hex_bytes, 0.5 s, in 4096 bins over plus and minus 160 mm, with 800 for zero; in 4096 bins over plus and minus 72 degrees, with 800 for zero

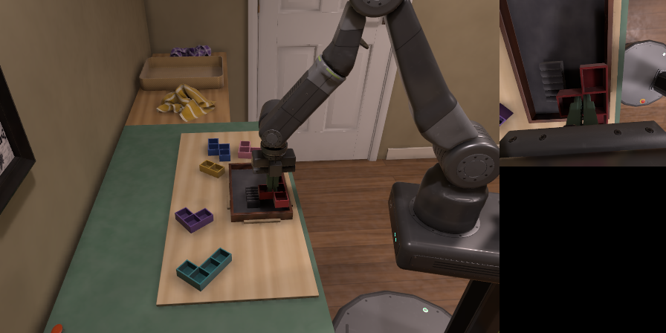R 63 678 856, 0 100 0, 100 0 9, 2. Base. Camera 746, 0 57 82, 100 0 0

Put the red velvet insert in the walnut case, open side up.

81C80480A7FD7F6816FEF800800800
